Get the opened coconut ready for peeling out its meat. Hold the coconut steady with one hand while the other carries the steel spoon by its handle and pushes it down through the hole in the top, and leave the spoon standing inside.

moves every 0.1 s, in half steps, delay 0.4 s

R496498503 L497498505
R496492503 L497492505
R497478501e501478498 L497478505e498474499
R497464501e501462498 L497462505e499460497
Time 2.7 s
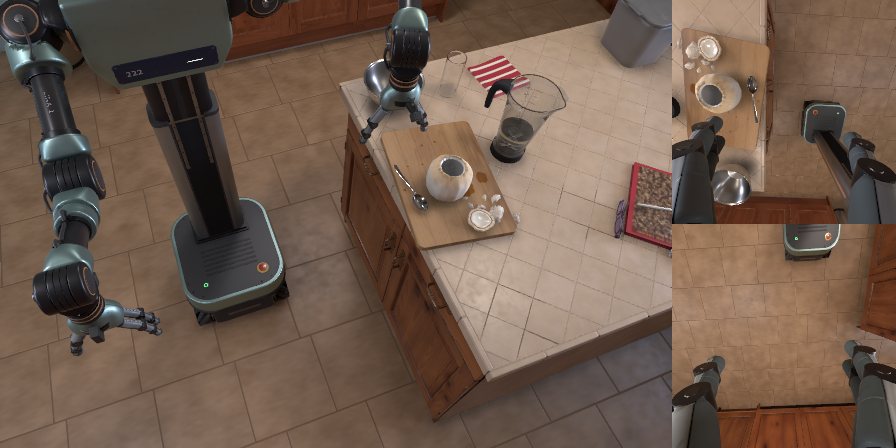C558 R399744330500600500594500534126t500425646i512574647m488574647e373712400 L539724448500600500406500466126t500575645i512426647m488426647e537660527

R496458503e501454498 L495456504e499452497
R495466504e500460500 L495464504e501458498
R496480503e500474500 L497480505
L497494505
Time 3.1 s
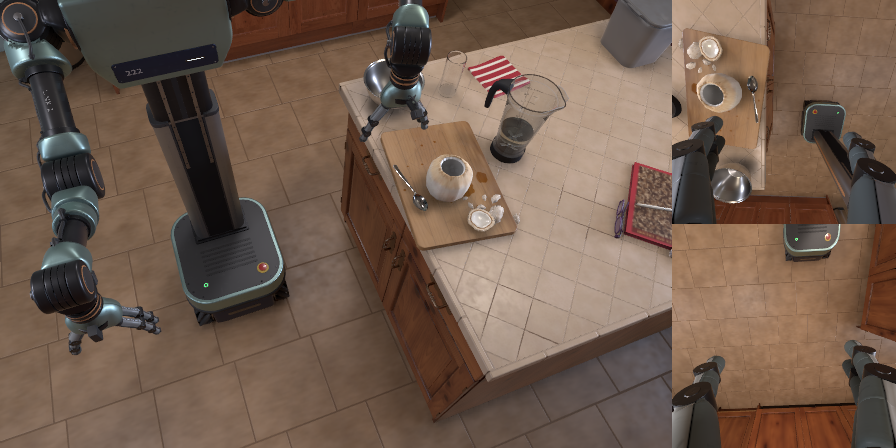C558 R399740329500600500594500534126t500425646i512574647m488574647e373711400 L539721448500600500406500466126t500575645i512426647m488426647e537658527

hold
hold
hold
hold
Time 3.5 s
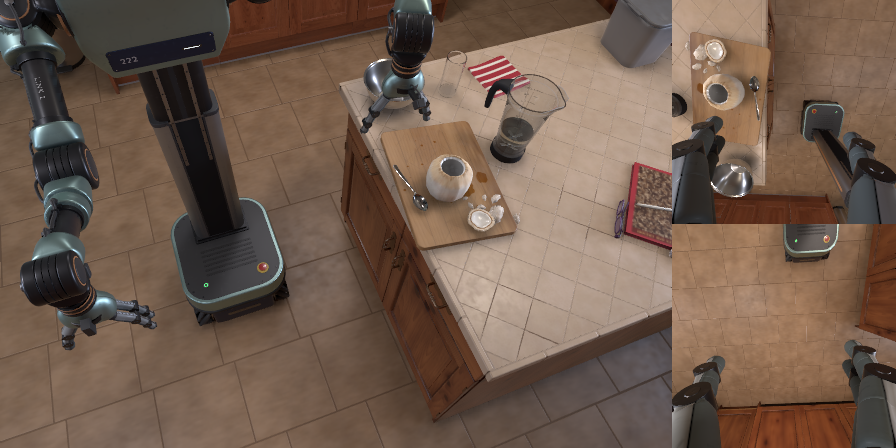C558 R398735330500600500594500534126t500425646i512574647m488574647e373703400 L539715448500600500406500466126t500575645i512426647m488426647e537651527

hold
hold
hold
hold
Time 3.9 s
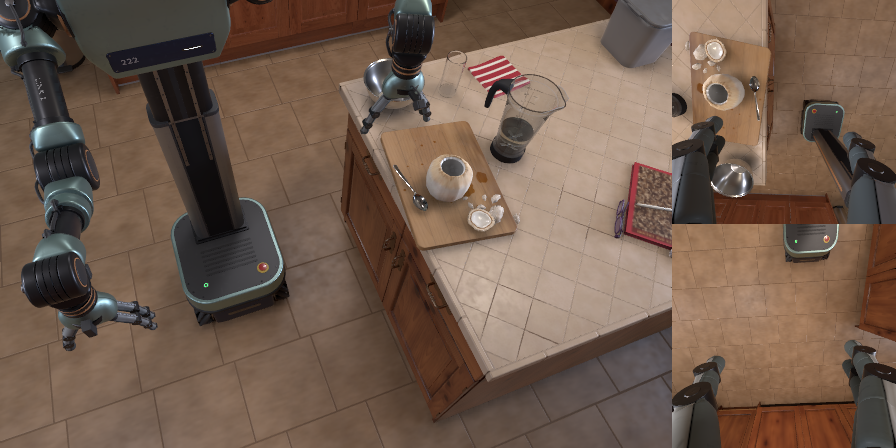C558 R399735329500600500594500534126t500425646i512574647m488574647e373703400 L539716448500600500406500466126t500575645i512426647m488426647e537651527

hold
hold
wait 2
Rt500501500i500499500m500499500 L503526499499488502500t500498500i500502500m500502500
Rt500510500i500490500m500490500 L511554492499476506500t500490500i500510500m500510500
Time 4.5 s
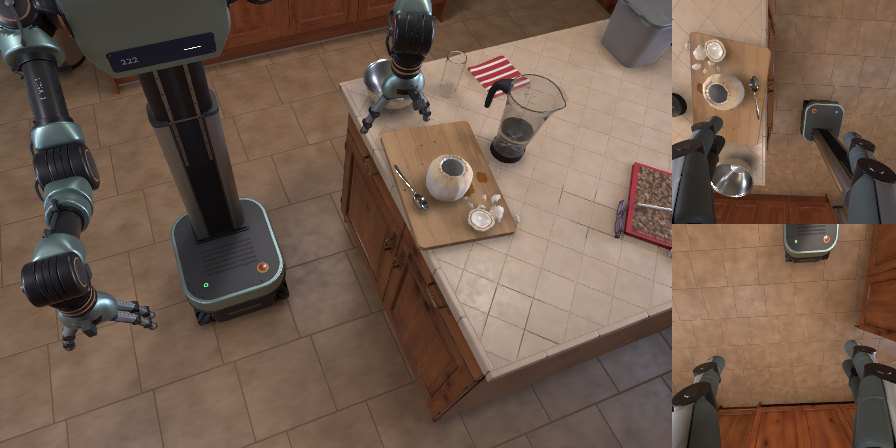C558 R399735329500600500594500534126t500425646i512574647m488574647e373703400 L539716448500600500406500466126t500575645i512426647m488426647e537651527

Rt500512500i500488500m500488500 L515570488499470511500t500488500i500512500m500512500
Rt500511500i500489500m500489500 L516572486497466510500t500489500i500511500m500511500
Rt500508499i500490499m500490499 L515570488497464510500t500492500i500511500m500511500
Rt500507500i500489500m500489500 L515570488494462511500t500493500i500511500m500511500
Rt500506500i500489500m500489500 L514564489493464510500t500494500i500511500m500511500
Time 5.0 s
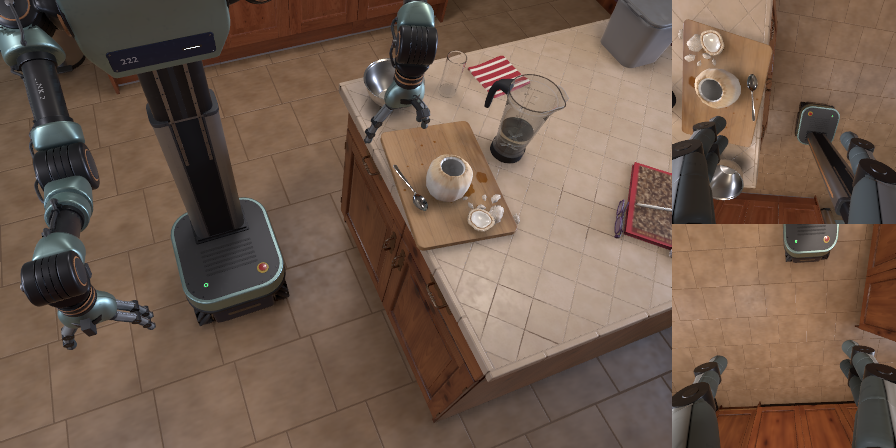C558 R399735330500600500594500534120t500430646i512568647m488568647e373703400 L541723446496600500411497455120t500569646i512432647m488432647e537648525

Rt500506500i500488500m500488500 L511562492493464510500t500494500i500511500m500511500
Rt500507500i500489500m500489500 L508556493493466510500t500494499i500511496m500511496
Rt500508500i500489500m500489500 L506556492493466510500t500493499i500511492m500511492
Rt500508500i500488500m500488500 L505554494491464509500t500492500i500512487m500512487
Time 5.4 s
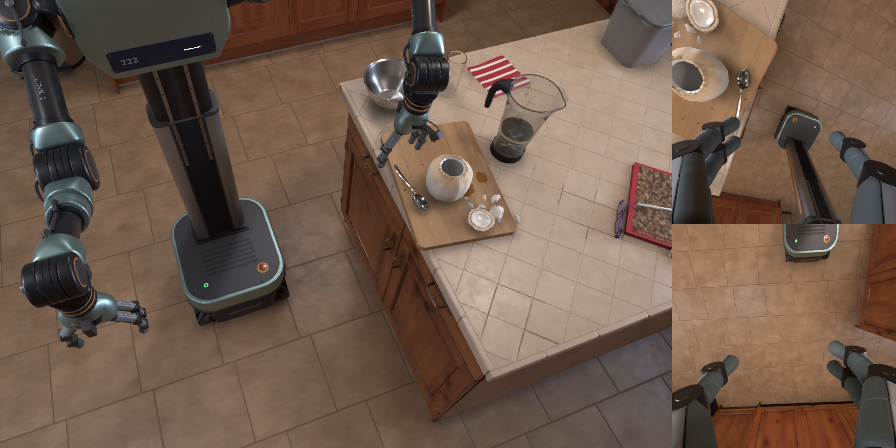C558 R399735329500600500594500534096t500442646i512554647m488554647e373703400 L545740442489599495426488433096t500558646i512446647m488446647e537642515

Rt500508500i500488500m500488500 L505550496491464509500t500491497i500512487m500512487
Rt500509500i500488500m500488500 L503546499490464511500t500491494i500511491m500511491
R500498504501500498500t500509500i500488500m500488500 L502544501491466509500t500491491i500511496m500511496
R515508515506498492500t500510500i500488500m500488500 L501544503491464509500t500489488i500509499m500509499
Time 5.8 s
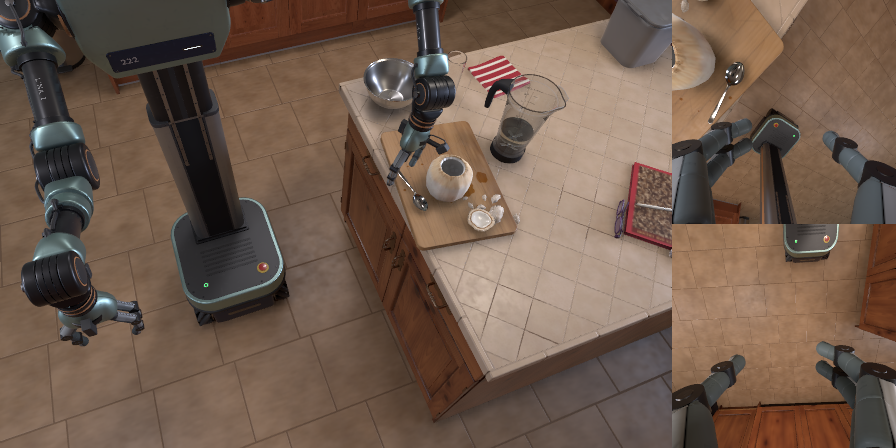C558 R399735330500600500594500534075t500450646i512542647m488542647e373703400 L547753440483598487447480417074t500551645i512460642m488460642e538644508

R529518526515496485500t500512500i500494500m500494500 L498540504491464509500t500489489i500506499m500506499
R544528536522496480500t500512500i500495500m500495500 L497536505489464508500t500491493
R552530543523496478500t500512500 L499532506490464506500t500493497
R556530549524496476500t500503499i500495499m500495499 L498528508492464507500t500494499
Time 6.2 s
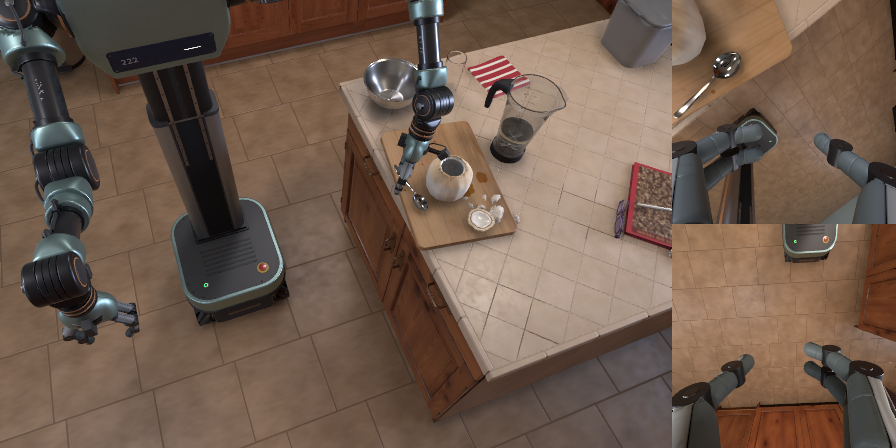C558 R399735330501600501594499534051t500460646i512528647m488528647e373703400 L549764439481595475472471408049t500539639i512473631m488473631e539649504

R556532554524496476500t500511496i500490497m500490497 L498526512492464507500t500495500
R556532556524494476500t500503499i500499499m500499499 L497522514492466507500t500495500
R557532559525494477500t500510498i500495499m500495499 L497520514493464505500t500494499i500502499m500502499
R556532561525494477500t500499502i500505502m500505502 L499516515493464505500t500500499i500501500m500501500
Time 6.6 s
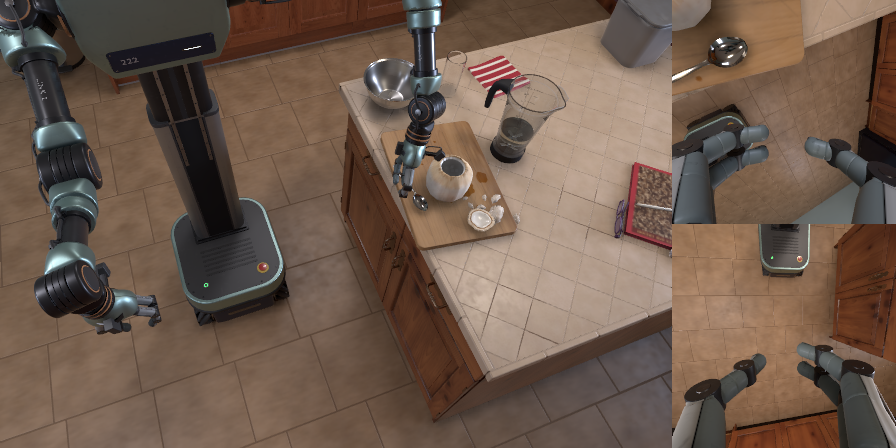C558 R410741338515598516591480536031t500473646i512522647m488522647e374704401 L549772439484592464500463407033t500528629i512478630m488478630e540653504

R557532563525496477500i500504501m500504501 L501514516493462505500t500499499i500503500m500503500
R558532566525496477500t500497502 L502512519494462503500t500502501i500499501m500499501
R556530565524496476500 L501510521495464504500
R542524553519496481500 L500504518498472504500
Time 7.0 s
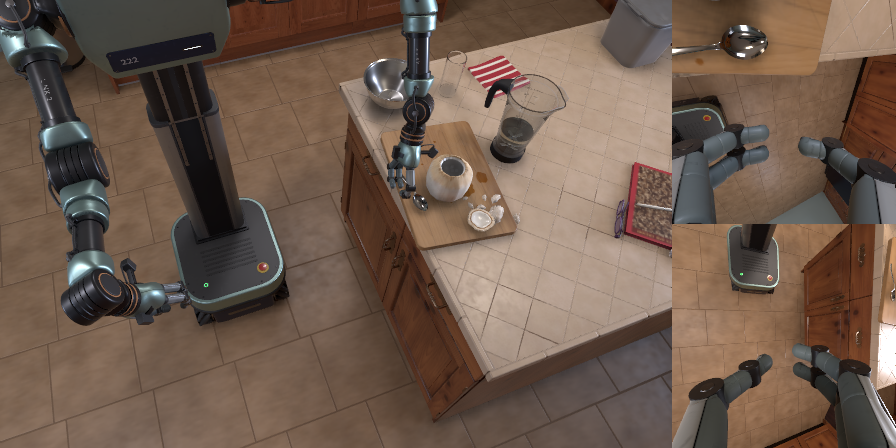C558 R424748350530589535585459533019t500480644i512516645m488516645e376707403 L549778441490589455526459413026t500522629i512478630m488478630e540658507

R532516542515496485500 L499502515499478502500
R528514537514498487500 L498502512499480502500
R531518541515498485500 L498502512498476504500
R540524552518498482500 L501502516498470504500
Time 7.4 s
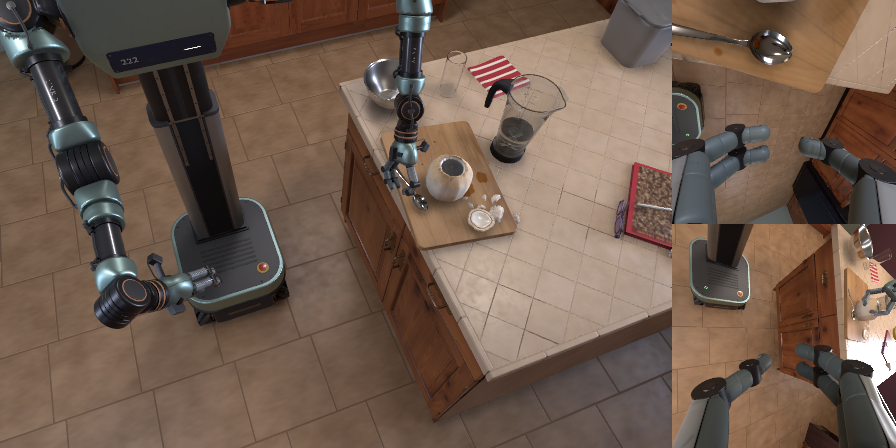C558 R437755364542575551576440527026t500478646i512521646m488521646e379710407 L551781445500587450550457425028t500523629i512478631m488478631e541661513

R547524561519498481500 L502502522498466504500
R544524559517498480500 L501502525500462504500e495518536
R530516542511500483500 L501500525502462505500
R513506523506500492500 L501498523502462505500
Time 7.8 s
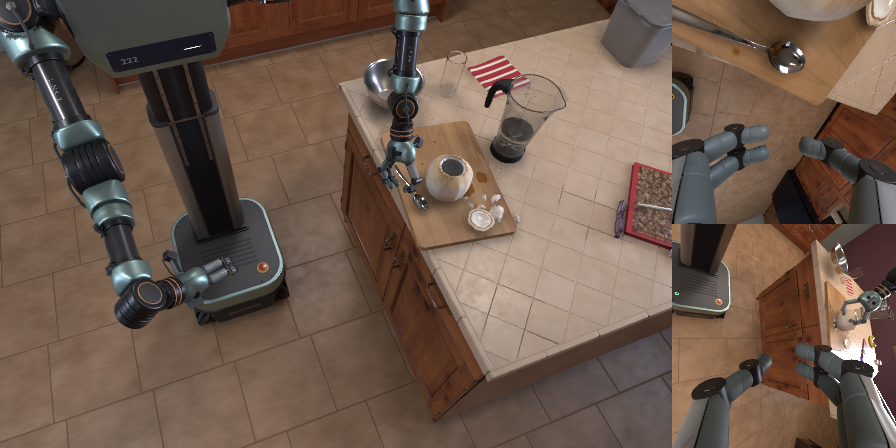C558 R444759373548564560568430521026t500478646i512521646m488521646e380711409 L551783447507587450563458435028t500523630i512478631m488478631e540663516

R499500506 L501498523502464505500
L500498522503464506500
L506496523504462505500e490528537
L502498522505464507500e479550557
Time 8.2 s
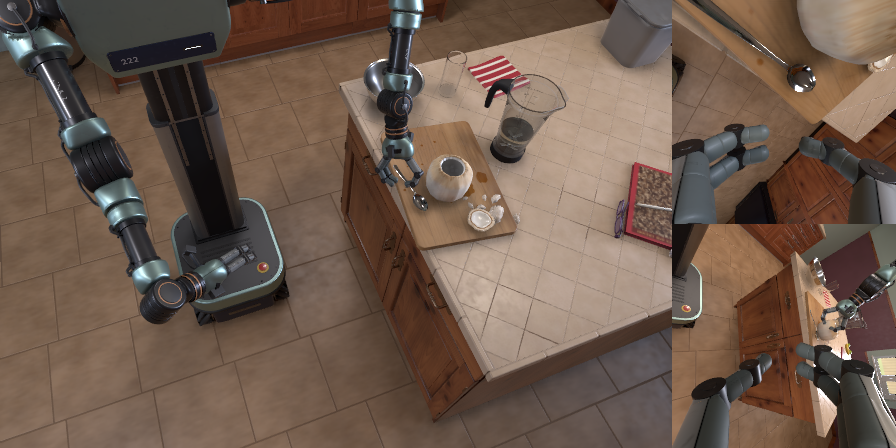C558 R453764384555551567559420513026t500478646i512521646m488521646e383713412 L552784452517587454580461455028t500523630i512478631m488478631e540667523

L496500521506466510500e481548546
L498498521506466510500e486534527
L501496521507466508500e489526517
L502498517507466508500
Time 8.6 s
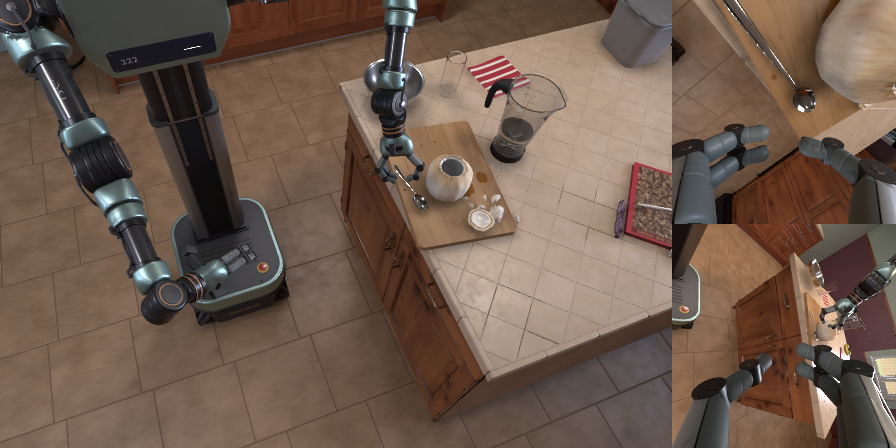C558 R453764383554550567558420513026t500478646i512521646m488521646e383712411 L554785456525589462591465478028t500523630i512478631m488478631e538671530

L502498517507466508500
L502498519506466510500
L502498519506466510500
L502500517508466511500
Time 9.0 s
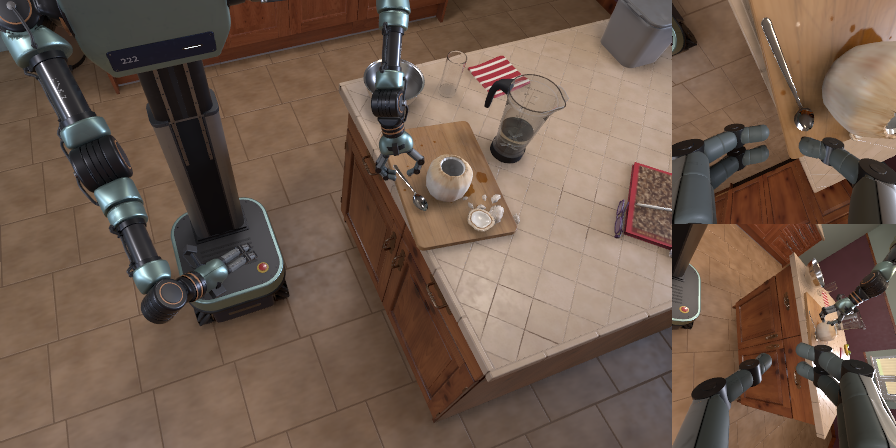C558 R453764384554551567559420513026t500478646i512521646m488521646e384712411 L554785460526593473596473501028t500523630i512478631m488478631e534680537

L501500516508470511500
L500500513507474508500
L499498511505480507500
hold
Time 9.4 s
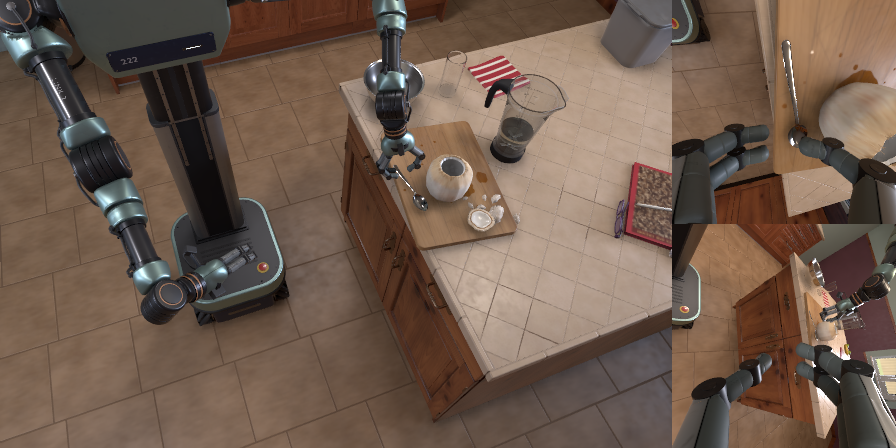C558 R453764383554551567559420513026t500478646i512521646m488521646e383712411 L555786464524596484595480524028t500523630i512478631m488478631e532686539

hold
hold
hold
hold
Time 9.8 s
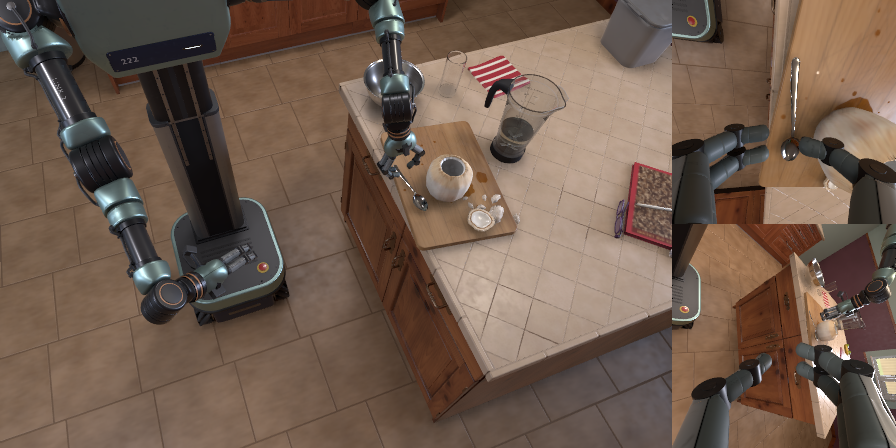C558 R453764383554551567559420513026t500478646i512521646m488521646e383712411 L555787466520598493591485539028t500523630i512478631m488478631e529692540

R495496504 L497496505
R493494505 L495494504
hold
L496496503
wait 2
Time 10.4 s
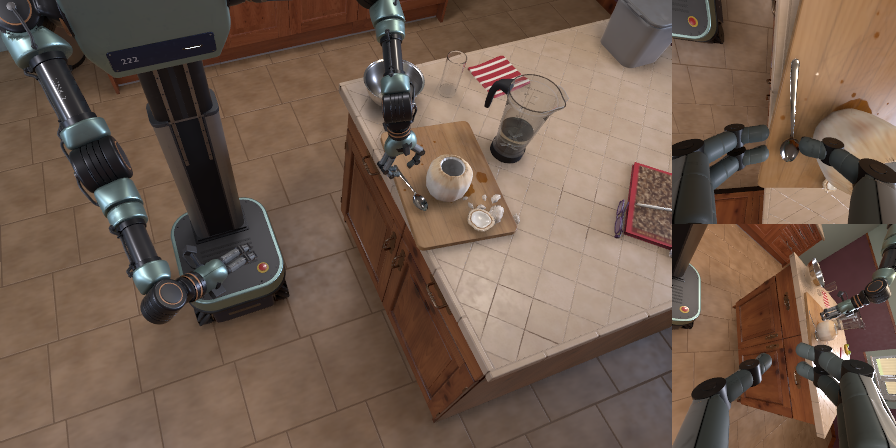C558 R453763383554551567559420513026t500478646i512521646m488521646e383712411 L555786466520598493591485539028t500523630i512478631m488478631e530692540

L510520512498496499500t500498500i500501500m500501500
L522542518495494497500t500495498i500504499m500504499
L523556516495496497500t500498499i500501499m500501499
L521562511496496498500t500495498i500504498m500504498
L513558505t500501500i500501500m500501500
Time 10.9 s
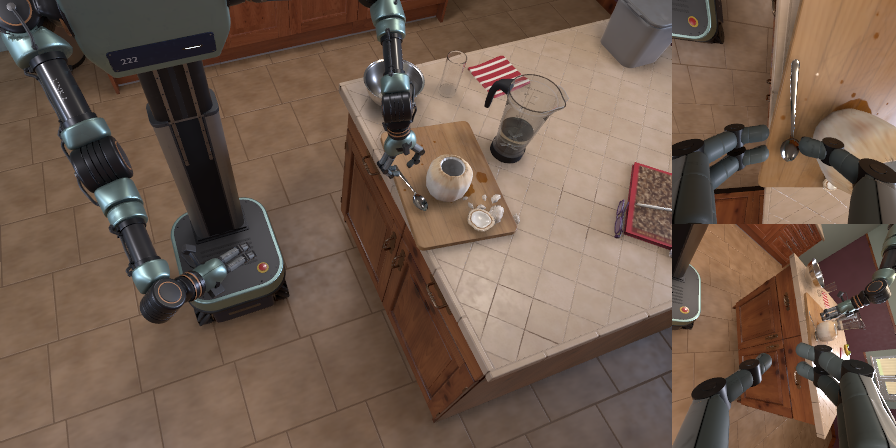C558 R453763384554551567559420513026t500478646i512521646m488521646e383713412 L555786466520598493591485539028t500523630i512478631m488478631e530691540

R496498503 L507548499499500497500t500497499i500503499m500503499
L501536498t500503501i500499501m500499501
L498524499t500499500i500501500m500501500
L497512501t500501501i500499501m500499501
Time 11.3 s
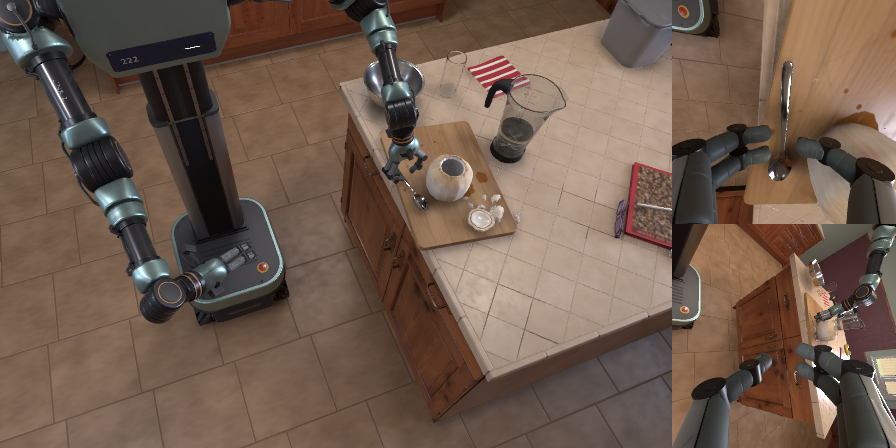C558 R453763384554551567559420513026t500478646i512521646m488521646e383713412 L560798469521597490589485543023t500520628i512480630m488480630e522705542

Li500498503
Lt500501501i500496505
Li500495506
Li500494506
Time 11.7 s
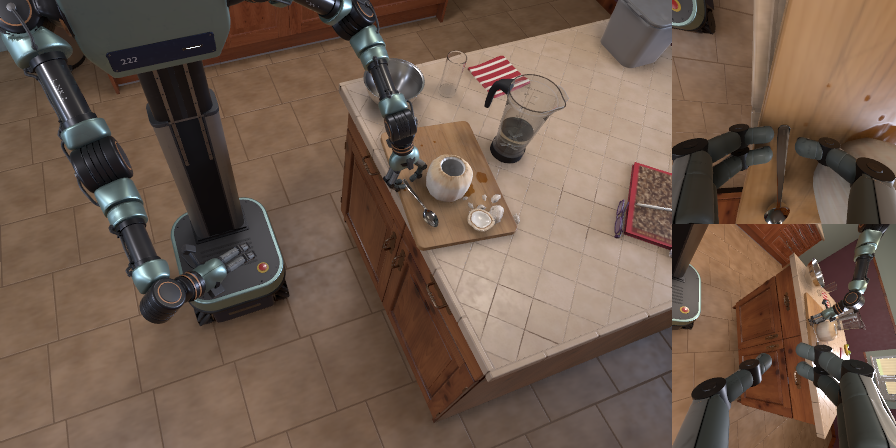C558 R452763384554551567559420513026t500478646i512521646m488521646e383714412 L561806469522597490589484543020t500520628i512483628m488481630e516715539

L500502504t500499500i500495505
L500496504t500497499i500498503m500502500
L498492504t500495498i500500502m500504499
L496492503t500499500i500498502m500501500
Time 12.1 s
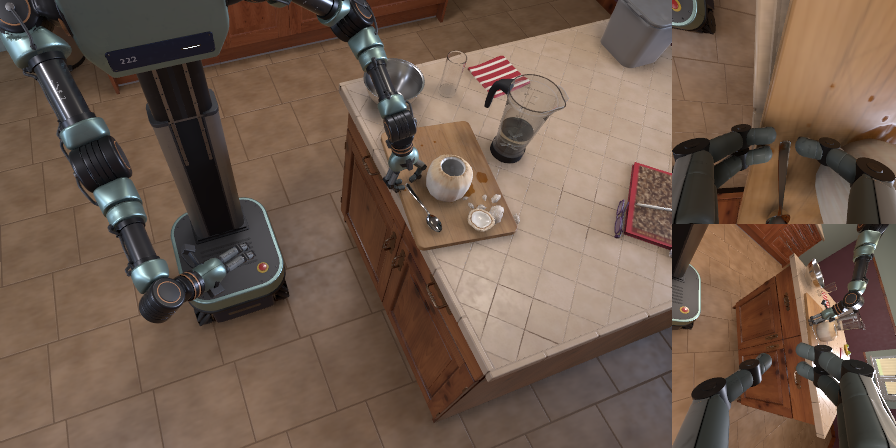C558 R452763384554551567558420513026t500478646i512521646m488521646e383713412 L561806468522597490589485543020t500520629i512485627m488481630e516716539

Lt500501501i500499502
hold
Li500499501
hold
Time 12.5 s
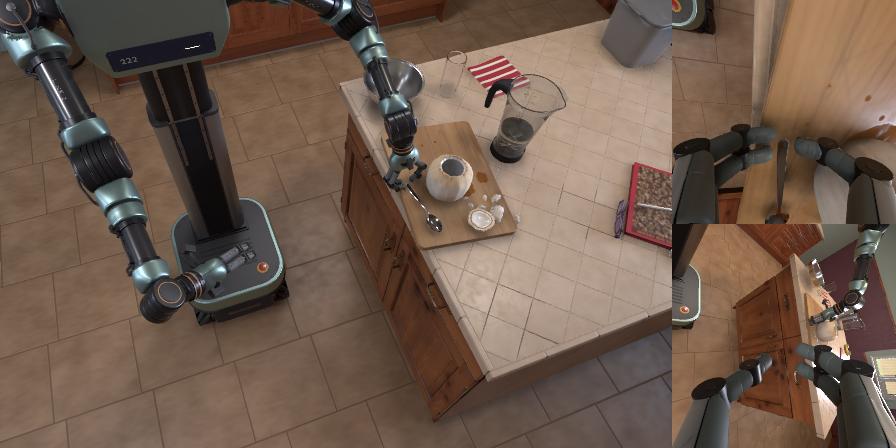C558 R453763384554551567559420513026t500478646i512521646m488521646e383713412 L561806469522597490589484543018t500518629i512484629m488482630e516715539

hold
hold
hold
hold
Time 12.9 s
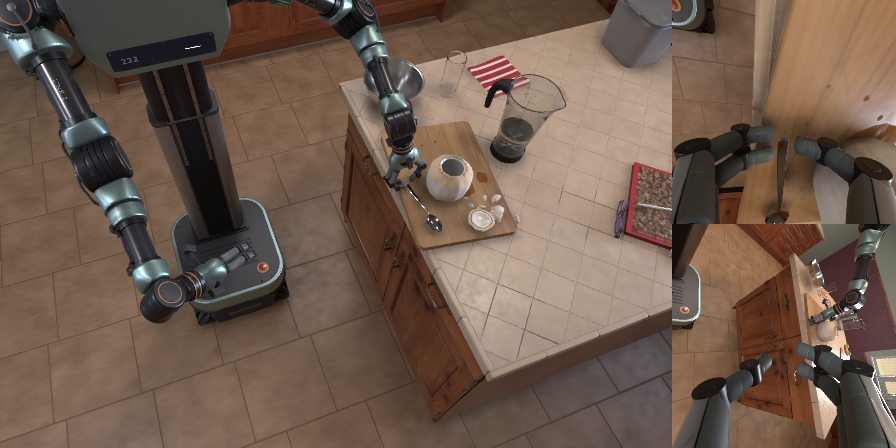C558 R453763384554551567559420513026t500478646i512521646m488521646e383714412 L561805469522597490589484543019t500518629i512483631m488483630e517714540

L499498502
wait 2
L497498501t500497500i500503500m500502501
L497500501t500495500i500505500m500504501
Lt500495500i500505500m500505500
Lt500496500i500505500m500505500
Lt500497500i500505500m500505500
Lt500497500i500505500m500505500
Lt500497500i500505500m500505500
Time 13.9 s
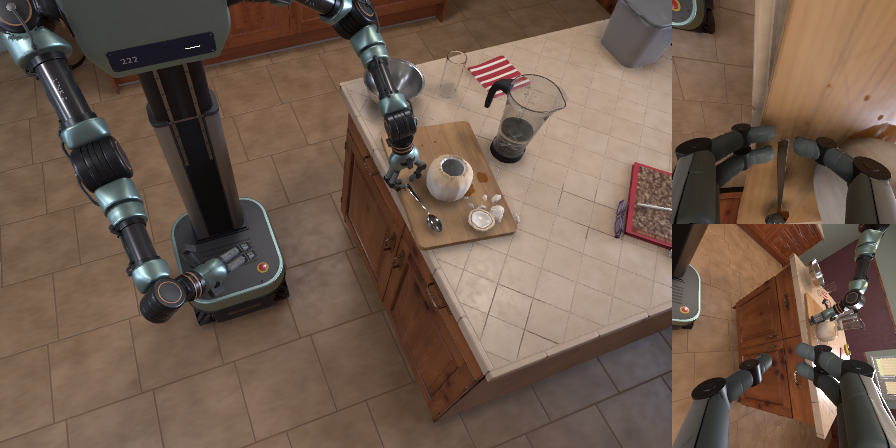C558 R453763384554551567559420513026t500478646i512521646m488521646e383714412 L561806469522597490589484543015t500516629i512485631m488484631e516715539

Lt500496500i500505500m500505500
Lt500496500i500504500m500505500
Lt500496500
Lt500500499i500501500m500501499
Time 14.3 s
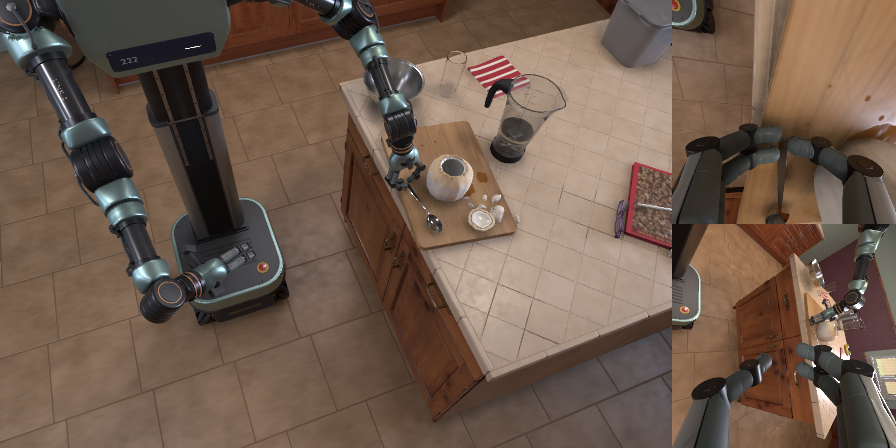C558 R453763384554551567559420513026t500478646i512521646m488521646e383714412 L561806469522597490589484543005t500512630i512490630m488490631e516715539

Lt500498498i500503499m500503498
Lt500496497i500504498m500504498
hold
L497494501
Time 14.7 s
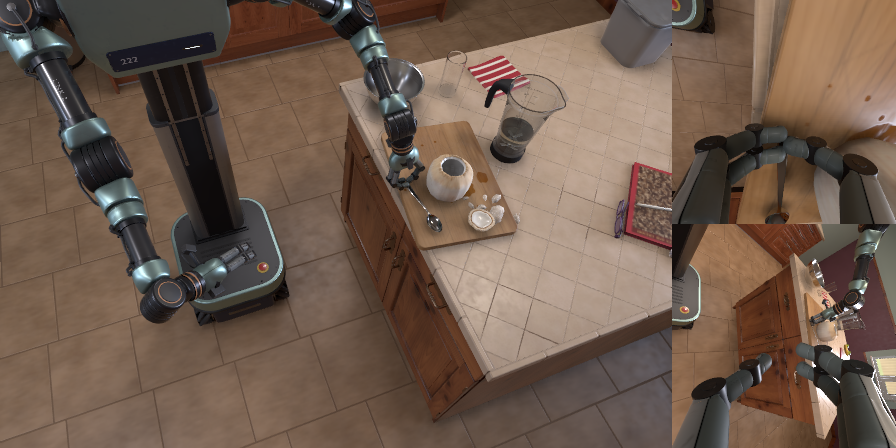C558 R453763384554551567559420513026t500478646i512521646m488521646e383714412 L561806469522597490589484543000t500508630i512495630m488495631e516715539

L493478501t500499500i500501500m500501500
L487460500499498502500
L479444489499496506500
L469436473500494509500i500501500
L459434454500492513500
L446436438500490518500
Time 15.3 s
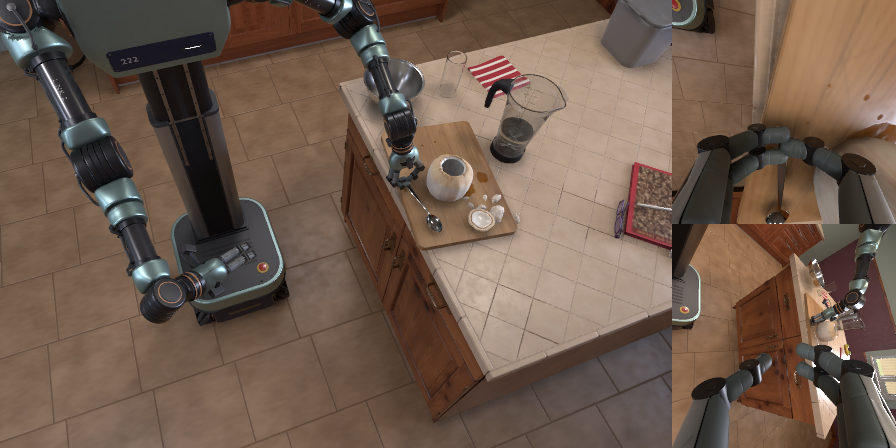C558 R453763384554551567559420513026t500478646i512521646m488521646e383714412 L561804469522597490589484543000t500506628i512497630m488497630e517713540

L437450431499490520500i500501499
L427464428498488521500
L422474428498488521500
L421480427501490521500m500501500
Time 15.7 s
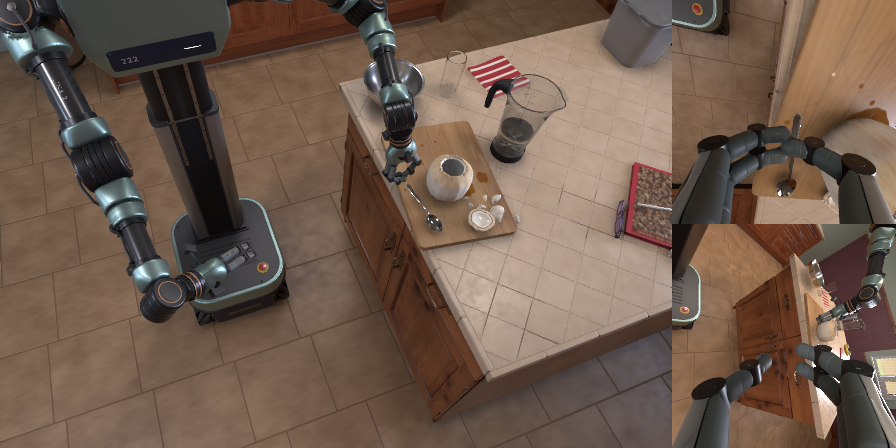C558 R453763384554551567559420513026t500478646i512521646m488521646e383714412 L555792463516598491588490547000t500506629i512497631m488497630e523705539

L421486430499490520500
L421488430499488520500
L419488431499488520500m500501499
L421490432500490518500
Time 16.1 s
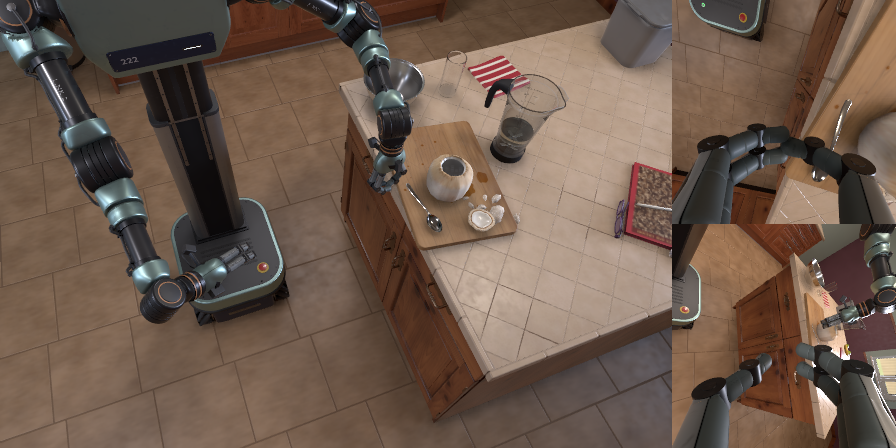C558 R453763384554551567559420513026t500478646i512521646m488521646e383714412 L540784448502600490584504554000t500506629i512497630m488497630e518717530

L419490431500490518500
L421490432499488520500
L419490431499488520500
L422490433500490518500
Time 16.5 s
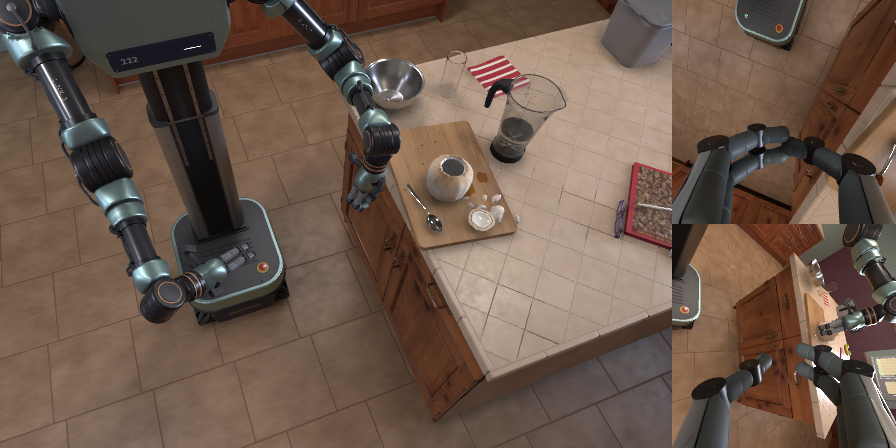C558 R453763384554551567559420513026t500478646i512521646m488521646e383714412 L523781432488599489578516561000t500506629i512497630m488497631e507732514

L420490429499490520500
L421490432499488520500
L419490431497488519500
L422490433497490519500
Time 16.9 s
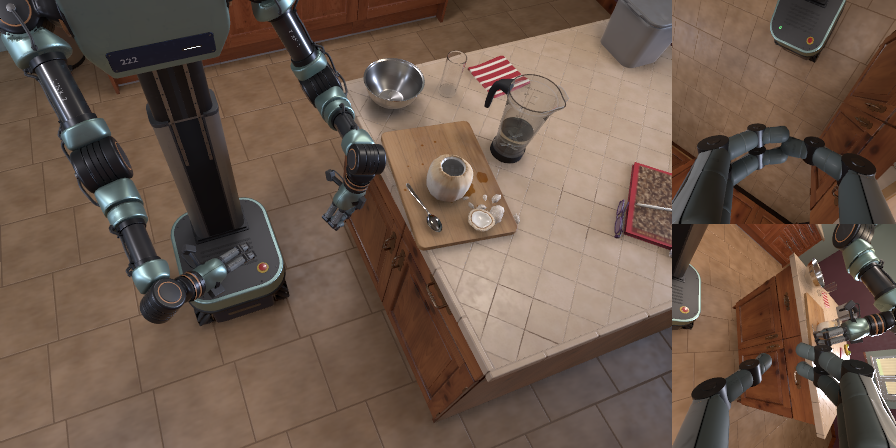C558 R453763384554551567559420513026t500478646i512521646m488521646e383714413 L506780416475596488569527567000t500506629i512497630m488497630e494738498

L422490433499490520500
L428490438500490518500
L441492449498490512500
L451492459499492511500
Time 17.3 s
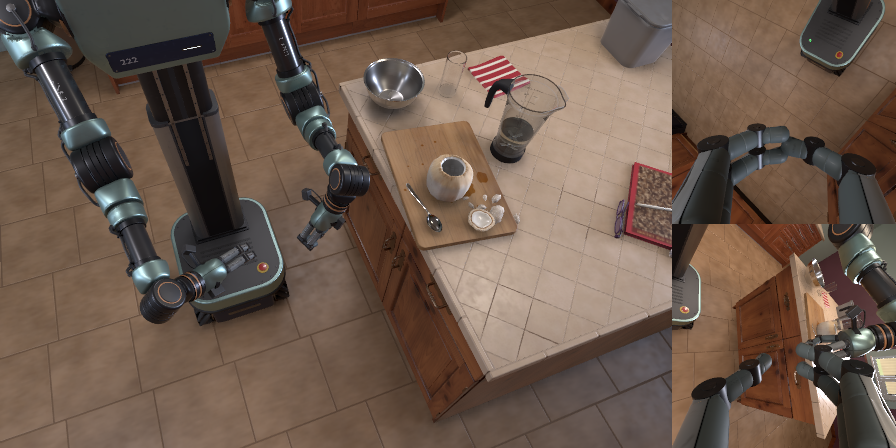C558 R453763384554551567559420513026t500478646i512521646m488521646e383714413 L489778401463591484559536572000t500506629i512497630m488497630e483739484

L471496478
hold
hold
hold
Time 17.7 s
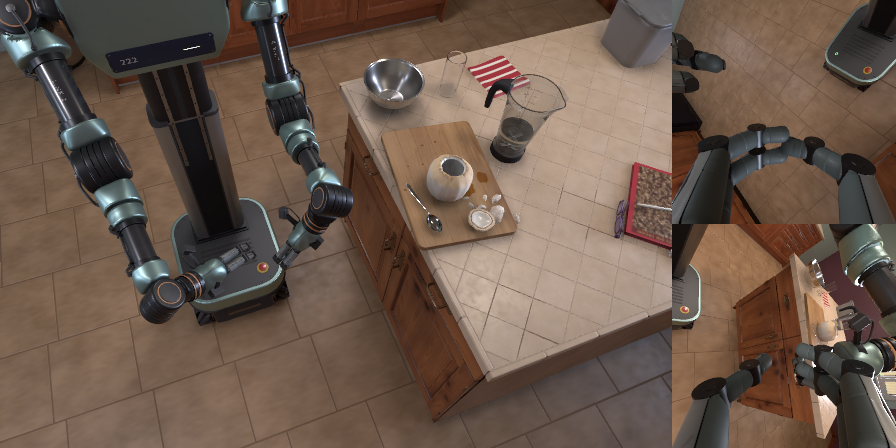C558 R452763384554551567559420513026t500478646i512521646m488521646e383714413 L474776387453586481549544576000t500506629i512497630m488497630e475737473

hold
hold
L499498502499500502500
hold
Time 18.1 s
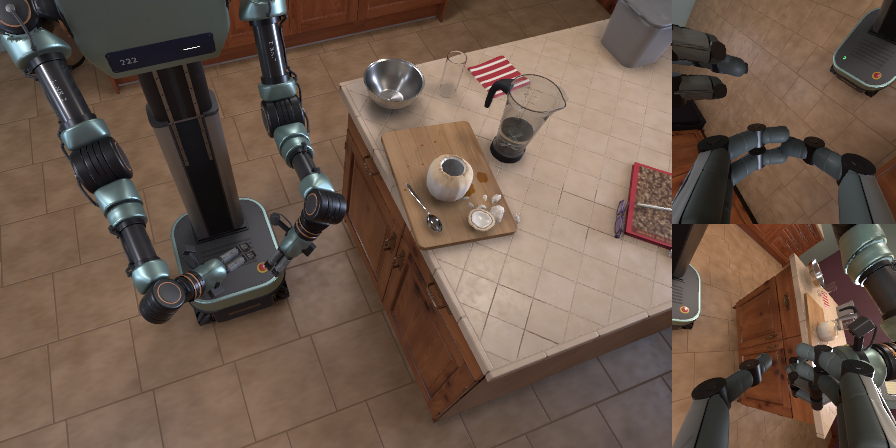C558 R452763384554551567558420513026t500478646i512521646m488521646e383714413 L470776384451585480546545576000t500506629i512497630m488497630e473736470

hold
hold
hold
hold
